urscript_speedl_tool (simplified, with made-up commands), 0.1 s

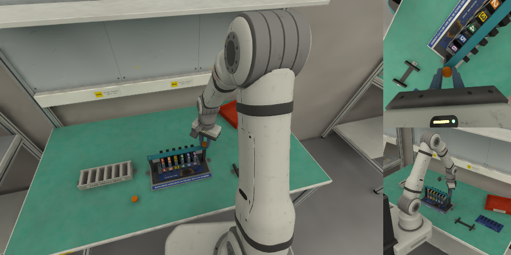R 59 627 490, 0 100 0, -87 0 50, 23. Base. Camera 775, 0 73 68, 100 0 0

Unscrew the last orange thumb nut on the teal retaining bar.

speedl(in_tool([0.000, 0.000, 0.000, -0.02, 0.01, -1.78]), a=5)
rq_move(168)
set_base([0.000, 0.000, 0.00])
